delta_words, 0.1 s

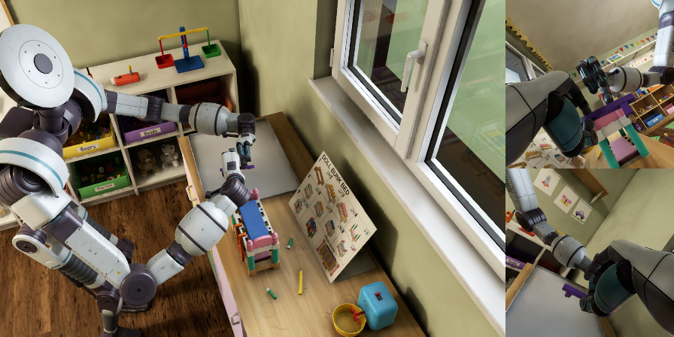R -148 1313 1307, -2 78 62, -5 -62 78, 34, tips 22 31 153, 33 86 154, 9 85 155. L -95 1350 1330, 5 54 -84, -4 84 54, 2, tips 24 -41 132, 27 -70 135, 9 -56 79. Base. Camera 1564, -3 71 70, 100 5 0

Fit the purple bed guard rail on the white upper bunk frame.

R left 2 down 13 away 13 tipnear 1 cw 1 tipright 1 close 1t500502499i500500500m500499500 L right 0 close 2t501493498i501506496m500500500 B500500500
